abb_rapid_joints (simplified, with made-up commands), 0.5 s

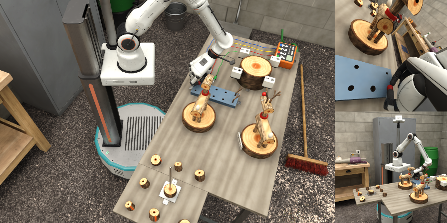R joints -3 36 110 -38 83 130, 443 -37 867, -9 12 -99, -82 -58 0, 3, tips 24 47 155, 26 82 156, 9 61 95, -14 57 85, -30 57 77. Torso joints 595. Base. Camera 244 -1112 2026, 1 60 -80, 100 -2 0
MoveAbsJ [-3.1,36.2,109.9,-37.8,83.5,130.0], v10, fine, tool0;
g_MoveTo 2.8;
Set_thumb [24.0,47.4,154.7];
Set_index [25.6,81.8,156.3];
Set_middle [9.0,61.1,95.2];
Set_ring [-13.8,57.4,85.0];
Set_little [-30.3,57.4,76.6];
Set_torso [595.0];
Set_base [0.0,0.0,0.0];

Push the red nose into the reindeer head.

MoveAbsJ [-4.4,33.1,107.4,-45.3,94.8,121.7], v150, fine, tool0;
g_MoveTo 0.0;
Set_thumb [24.3,51.1,153.4];
Set_index [26.4,78.7,154.5];
Set_middle [9.0,63.6,91.3];
Set_ring [-14.7,59.7,81.3];
Set_little [-30.3,58.4,73.6];
Set_base [0.1,-0.1,0.0];
